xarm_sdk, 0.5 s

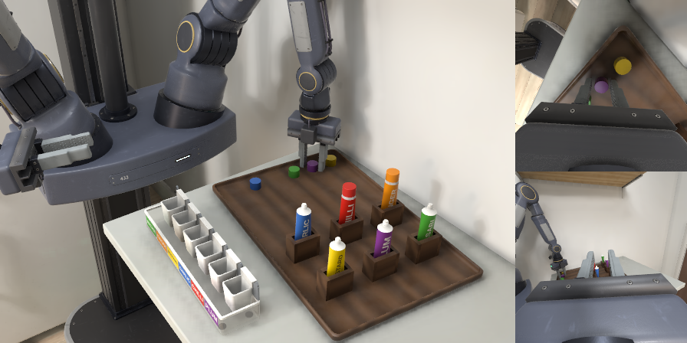R 418 -212 318, 42 90 15, 91 -42 0, 26. L 296 332 23, 0 0 -100, 85 53 0, 34. Base. Camera 1215 -418 782, -70 45 -55, 55 83 -2
right.set_servo_cartesian([417.7, -212.4, 317.6, 0.5, -81.2, -115.5])
right.set_gripper_position(198)
left.set_servo_cartesian([296.1, 332.1, 22.6, -179.8, -0.1, 121.9])
left.set_gripper_position(265)
base.move(0.0, 0.0, 0.0)

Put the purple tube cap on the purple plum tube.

right.set_servo_cartesian([417.6, -212.4, 317.6, 0.2, -81.2, -115.2])
left.set_servo_cartesian([295.9, 332.1, 24.3, -179.8, -0.1, 121.9])
left.set_gripper_position(165)
base.move(0.0, 0.2, 0.0)
